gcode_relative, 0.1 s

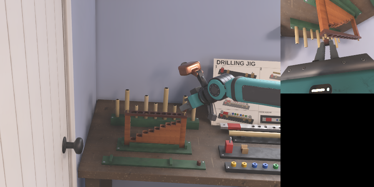R 613 -352 192, 63 -40 -67, 53 84 0, 15. Camera 376 1211 1008, 23 -87 -44, -96 -28 3

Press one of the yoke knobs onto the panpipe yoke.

G91 G1 X0.0 Y0.1 Z-5.0 A0.0 B0.0 C0.0 S0.0
